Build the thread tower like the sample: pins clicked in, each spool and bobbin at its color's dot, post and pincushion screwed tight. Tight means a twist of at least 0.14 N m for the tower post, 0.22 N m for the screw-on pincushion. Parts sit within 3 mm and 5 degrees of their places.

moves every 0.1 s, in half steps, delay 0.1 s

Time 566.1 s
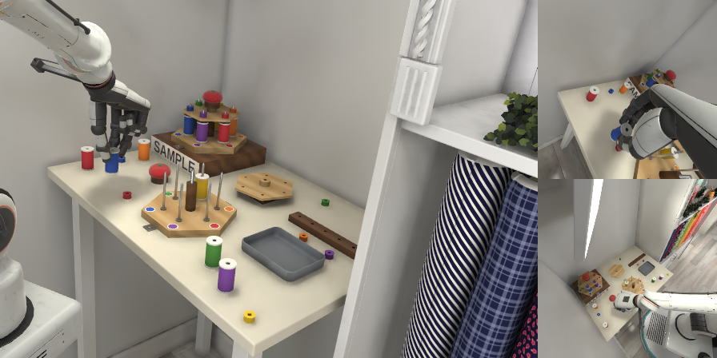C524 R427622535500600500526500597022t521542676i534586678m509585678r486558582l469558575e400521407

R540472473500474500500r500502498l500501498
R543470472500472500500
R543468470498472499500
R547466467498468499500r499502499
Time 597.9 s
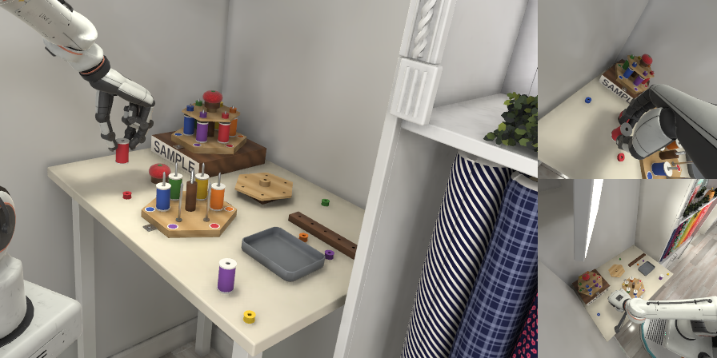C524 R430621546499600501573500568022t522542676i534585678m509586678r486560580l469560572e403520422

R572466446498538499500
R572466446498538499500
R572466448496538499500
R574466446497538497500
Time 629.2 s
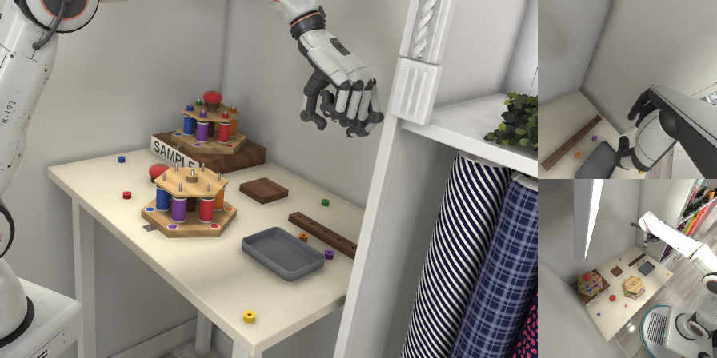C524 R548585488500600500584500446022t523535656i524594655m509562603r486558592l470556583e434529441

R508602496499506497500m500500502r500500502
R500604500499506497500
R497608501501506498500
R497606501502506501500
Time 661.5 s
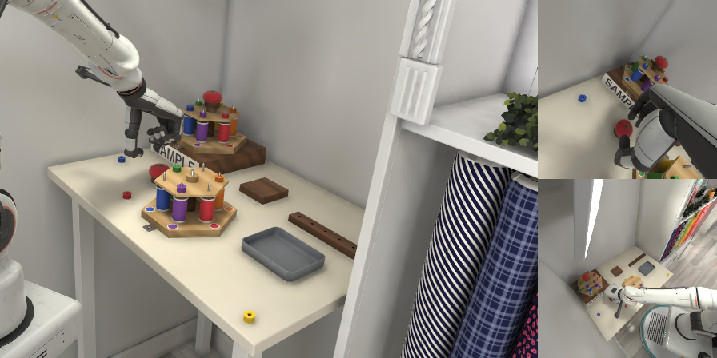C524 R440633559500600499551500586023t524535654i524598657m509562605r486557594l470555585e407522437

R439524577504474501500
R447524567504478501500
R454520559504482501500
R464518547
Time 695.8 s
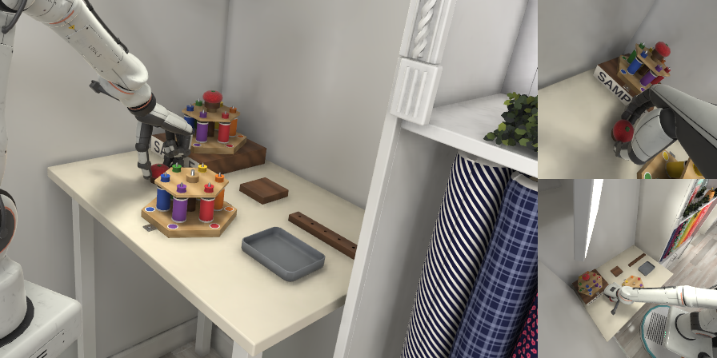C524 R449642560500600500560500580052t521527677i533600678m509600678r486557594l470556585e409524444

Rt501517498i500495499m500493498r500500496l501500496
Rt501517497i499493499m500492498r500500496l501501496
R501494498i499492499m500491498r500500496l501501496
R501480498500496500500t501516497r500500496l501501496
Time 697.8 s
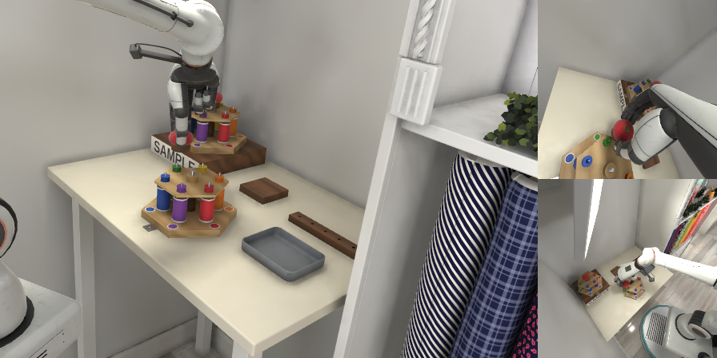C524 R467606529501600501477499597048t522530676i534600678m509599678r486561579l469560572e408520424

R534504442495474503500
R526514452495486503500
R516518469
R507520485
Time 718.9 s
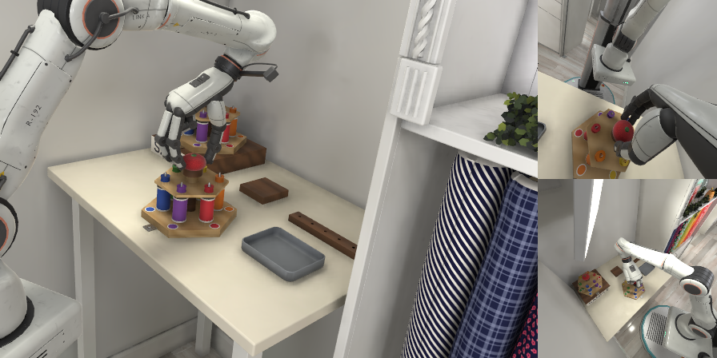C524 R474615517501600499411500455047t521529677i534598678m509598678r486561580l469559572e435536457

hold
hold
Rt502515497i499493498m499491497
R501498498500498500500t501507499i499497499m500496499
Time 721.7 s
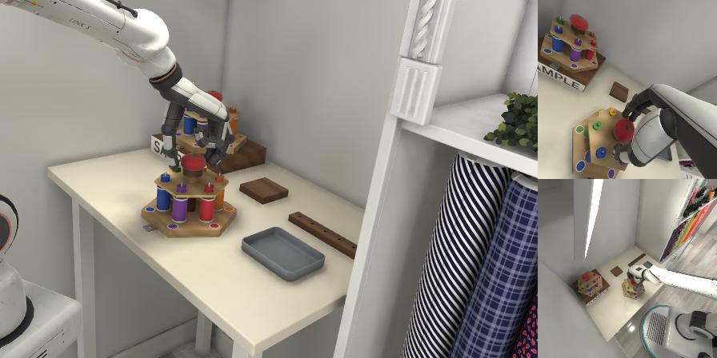C524 R474615517500600498579501561065t521523677i534609678m509610678r486558593l470556585e397521410

R501496498504460499500
R501496498502462501500
R500498500502462501500
R502500501502462501500
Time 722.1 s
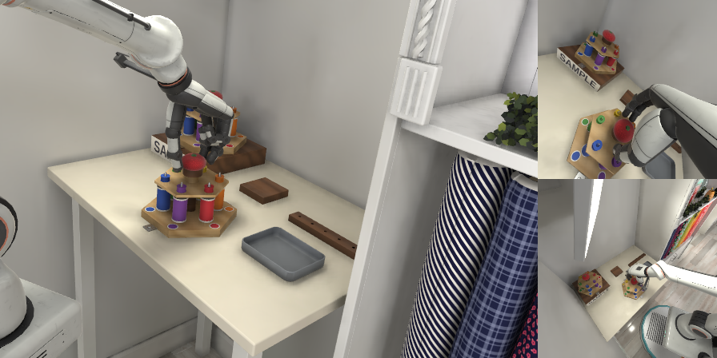C524 R474615517500600499557501582065t521523677i534609678m509610678r486558593l470556585e396521410

R503498499502460501500
R500498500501460503500
R498498499501460503500
R500500500500458500500
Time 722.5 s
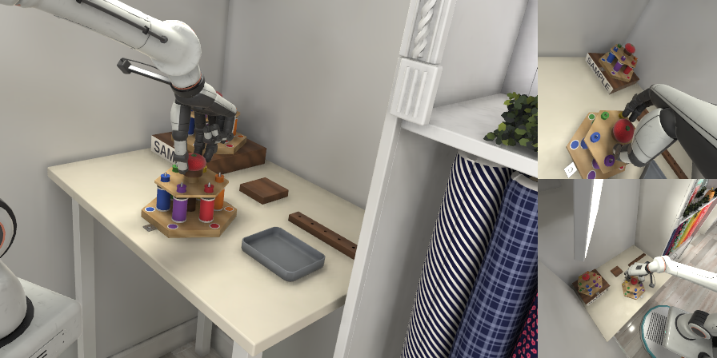C524 R474615517500600499533501594065t521523677i534609678m509610678r486558593l470556585e397520413

R500498500500454500500
R500500500501446503500
R500500500501440503500
R500500500499436502500
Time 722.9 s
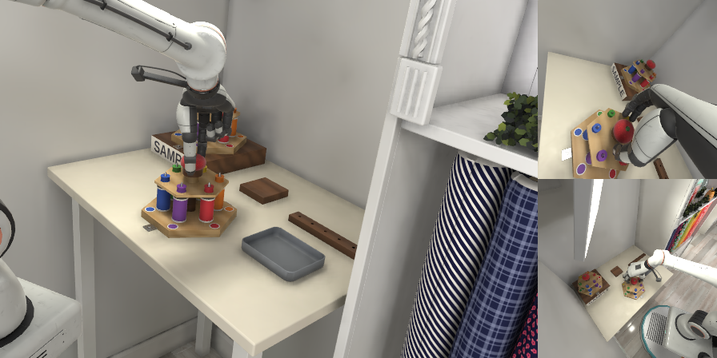C524 R474615517501600500489500599065t521523677i534609678m509610678r486558593l470556585e405520421

R498498499497426503500
R498498499497418503500
R499500497499408504500
R499500497499404504500
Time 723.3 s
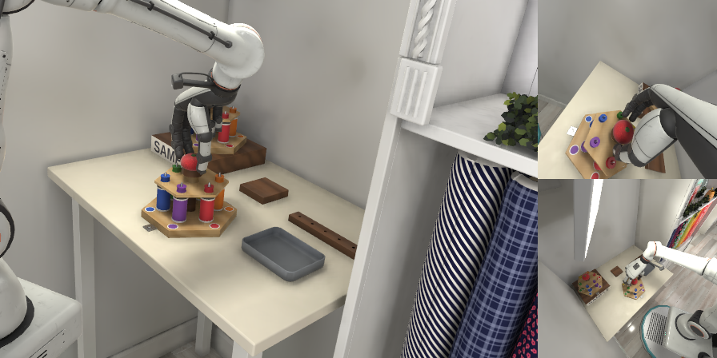C524 R474615517501600501433500575065t521523677i534609678m509610678r486558593l470556585e420523432

R501500498497414503500
R500500500495432503500
R500500500496458501500
R498500499
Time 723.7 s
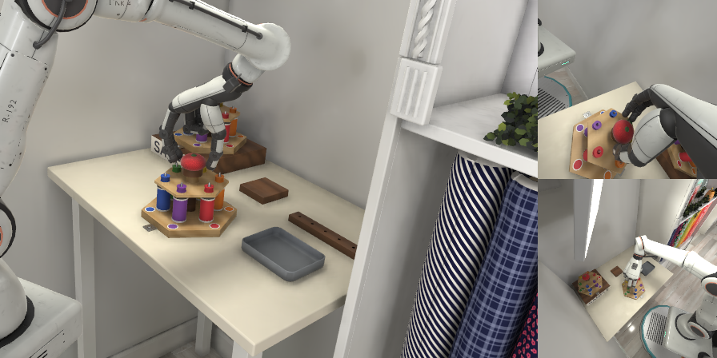C524 R474615517501600501406500534065t521523677i534609678m509610678r486558593l470556585e429527442

R499498497497498501500
hold
R499500497t500502500i500498500m500498500
Rt500505500i500495500m500495500
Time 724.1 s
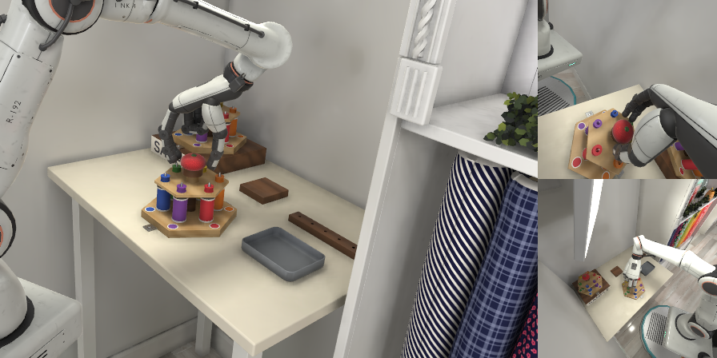C524 R474615517500600500405500531065t521523677i534609678m509609678r486558593l470556585e431529444

Rt500505500m500495500
Rt500505500i500495500m500495500
Rt500499500i500495500m500495500
Rt500499500i500495500m500495500
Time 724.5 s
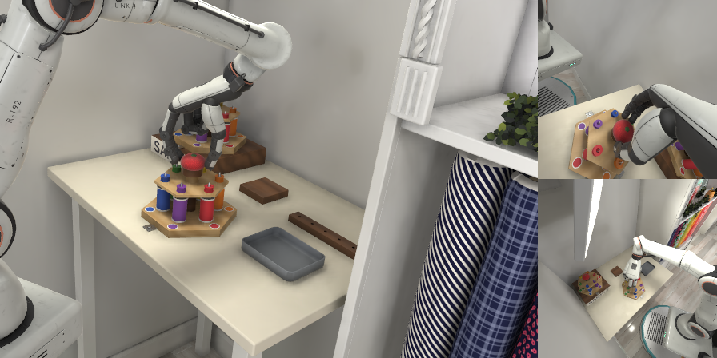C524 R474615517500600500405500531054t521527677i534602678m509602678r486558593l470556585e431529444

Ri500495500m500495500
Ri500495500m500495500
Rt500503500i500499500m500499500
Rt500510499i499498499m500497499r500500498l500500498
Rt501516498i499495499m500495498r500500496l501500496
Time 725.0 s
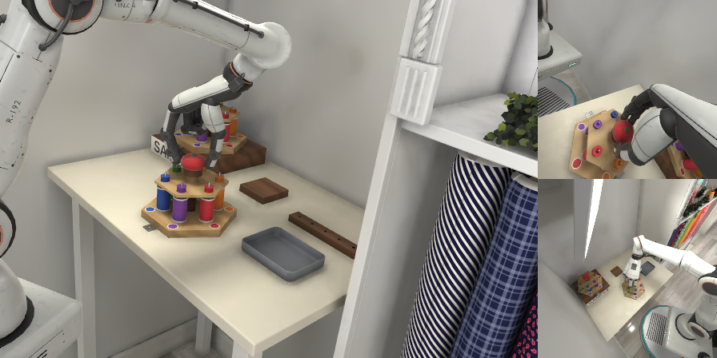C524 R473615517500600500405500531051t521527677i534599678m509599678r486558593l470556585e431529444

Rt501517497i499493498m500493497r500500496
Rt501517497i499490498m500490497r500500496l501501496
R499498497500510500500t501517497r500500496l501501496
R499498497500524500500r499501496
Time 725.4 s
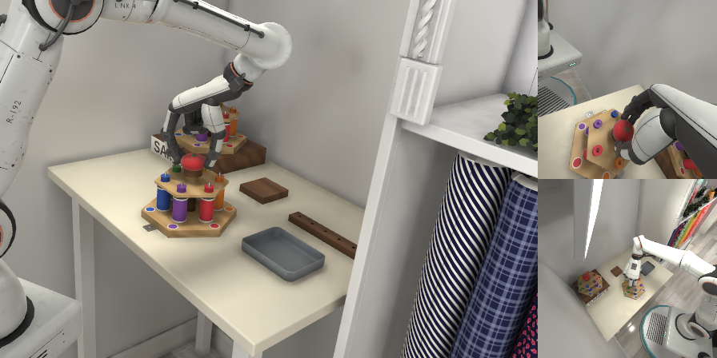C524 R474615517500600500405500532048t521529677i534598678m509599678r486557588l470556579e431529444

R501500498500554500500r499501496l500501497
R500500500502584501500r500501496l500500497
R499500497503598499500t502517497r500501496l500501497
R499500497503598499500
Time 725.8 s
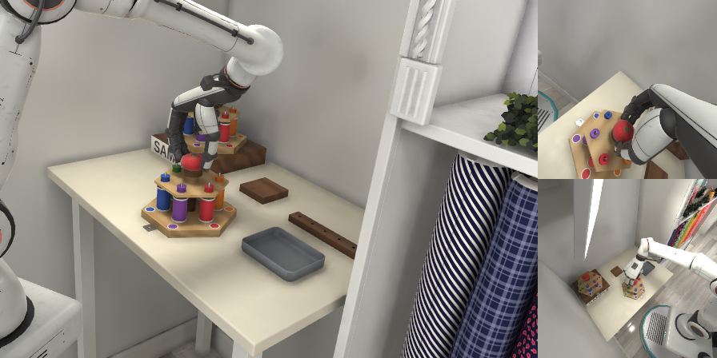C524 R474615517499600498430501571048t521529677i534598678m509598678r486558583l470557575e425525437

R501500498503592497500r499502498l500501498
R501500496503580497500
R499500496503572497500
R499500496503566497500r500502499l500501499
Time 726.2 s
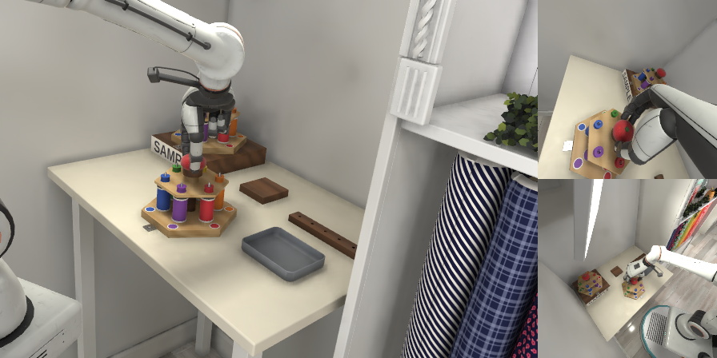C524 R474615518499600499488501599048t521529677i534598678m509599678r486560580l469559573e409520424

R499502496503556497500
R499502496501548498500
R499502496501544498500
R499502497501542498500
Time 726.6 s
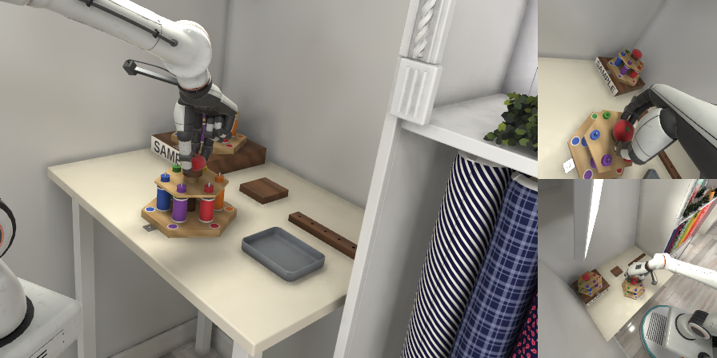C524 R474615518499600499529501596048t521529677i534598678m509599678r486561580l469560572e399520416

R499502497501542498500
R499502497501542498500
R497502497501542498500
R497502497498540499500
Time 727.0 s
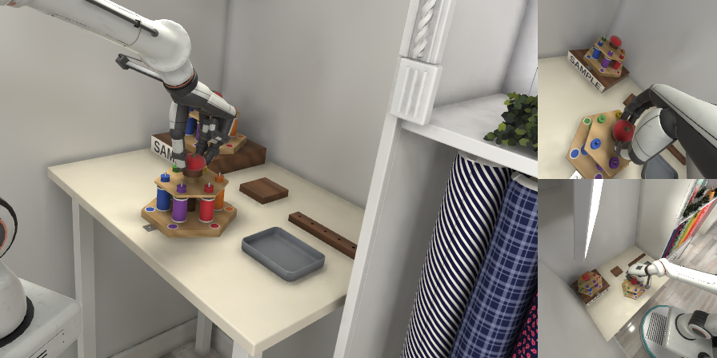C524 R474615517499600500561500579048t521530677i534598678m509599678r486561580l469560572e396521410

R499502497498538499500
R499502497500540500500
R497502497500546500500
R497502497498550499500
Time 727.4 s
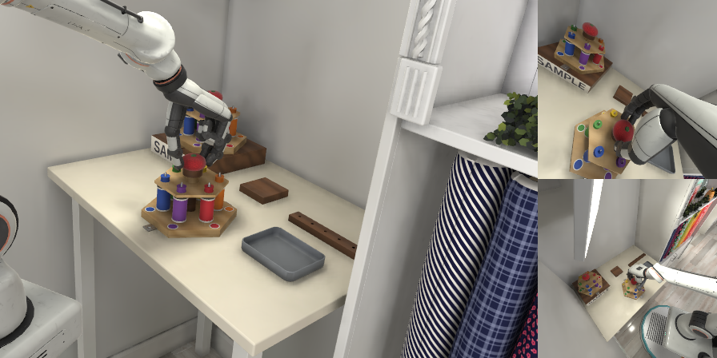C524 R474615517499600501580500560048t521530677i534599678m509599678r486561580l469560572e396521410

R499502497498552499500
R499502497498554499500
R499502497498572499500
R499502497497592501500
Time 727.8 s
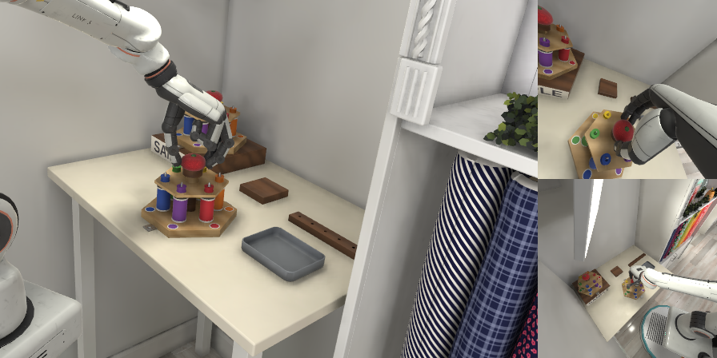C524 R475615517499600501599500515048t522530677i534599678m509599678r486561580l469560572e401520416

R499500497497602501500
R501500498496604501500
R501500498496604501500
R499500497497606501500
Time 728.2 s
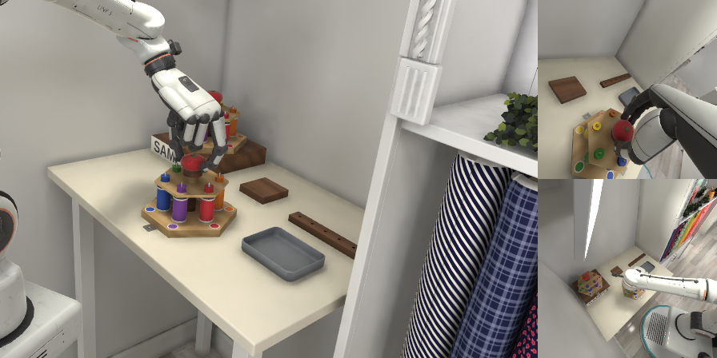C524 R474615517500600501581501441048t522529677i534598678m509598678r486561580l469560572e409522437

R499498497497608501500
R499498497497608501500
R499498497497608501500
R501498498499608502500
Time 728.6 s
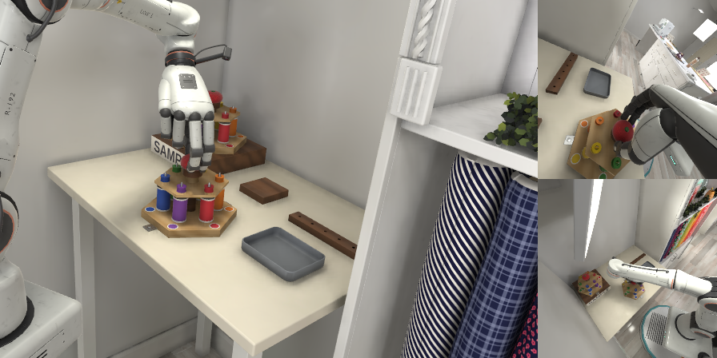C524 R474615517501600501523501403048t522529677i534598678m509598678r486561580l469560572e417528452

R501498498499608502500
R499498497499608502500
R498498499501602503500
R499498497501596503500
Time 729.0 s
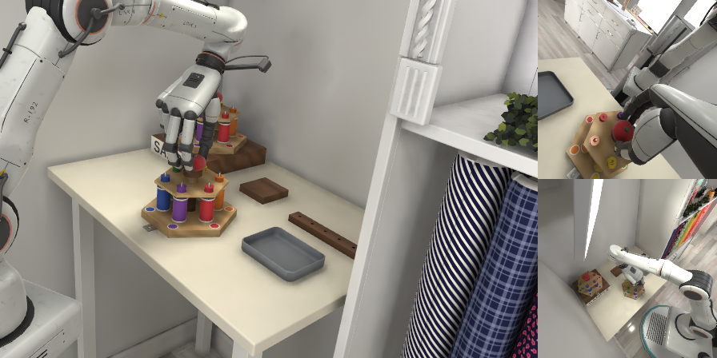C524 R474615517501600500438500421048t521529677i534598678m509598678r486561580l469560572e431536461

R501498498502588501500
R500498500502576501500
R499498497502556501500
R501498498504528501500
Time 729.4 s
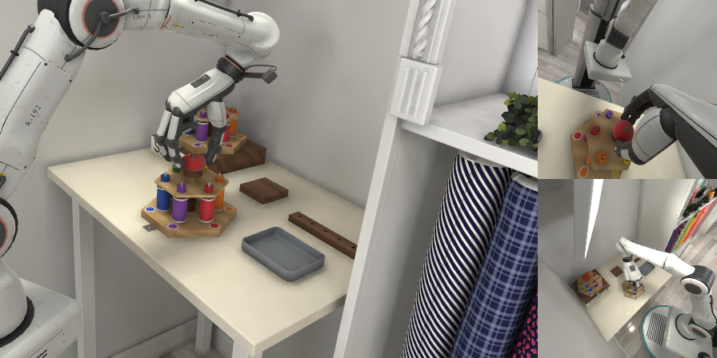C524 R474615517501600499407500462048t521529677i534598678m509598678r486561580l469560572e435536457

hold
hold
Rt503514498i499493499m499492498
R501498498500498500500t501505499i500497499m500497499
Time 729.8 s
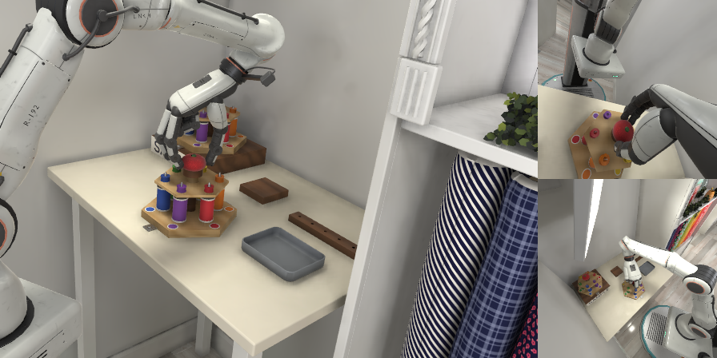C524 R474615517500600500405500469048t521529677i534598678m509598678r486561580l469560572e435535455

R501498498500494500500t500499500i500501500m500501500
R501498498500488500500i500501500
R499498496500468500500t499498500i500501500m500502500
R499498496500446500500t499498500i500502500m500502500
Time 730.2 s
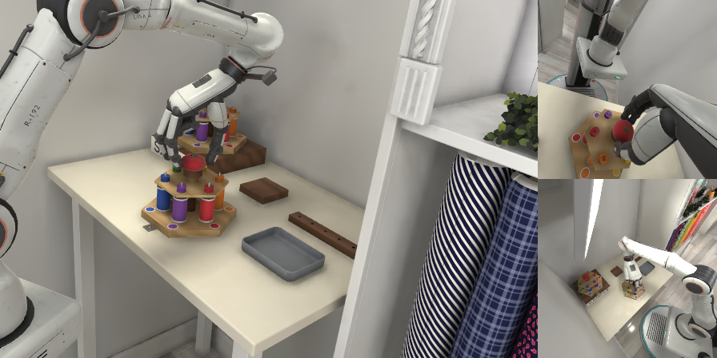C524 R474615517500600501410500457052t521527677i534600678m509601678r486561580l469560572e435535456

R501500498498426499500t500495500i500506500m500506500r500499501l500499501
R500500500498416499500t500494500i500509500m500509500r500497504l501498505
R498500499498406499500t500497500r500498504l501498504
R499498497498400499500r500498509l501498507
